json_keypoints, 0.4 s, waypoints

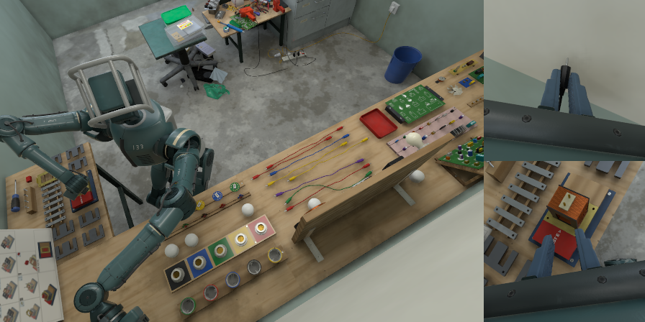R 344 -249 124, 2 -64 -76, -100 -4 0, 30. L 641 519 444, 35 90 -25, 93 -36 0, 13. Base. Camera 404 702 1145, -41 -26 -88, -41 91 -8
{"right": {"points": [340.9, -171.8, 216.1, 368.8, -248.2, 124.3, 318.4, -250.0, 124.4]}, "left": {"points": [599.0, 410.5, 474.1, 656.2, 512.8, 443.6, 625.6, 524.6, 443.7]}, "base": [0.0, 0.0, 0.000]}

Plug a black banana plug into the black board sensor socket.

{"right": {"points": [340.8, -171.7, 216.2, 368.7, -248.1, 124.5, 318.3, -249.9, 124.5]}, "left": {"points": [578.8, 418.8, 520.2, 657.6, 508.4, 504.0, 641.3, 520.4, 504.1]}, "base": [-0.1, 0.0, 0.000]}
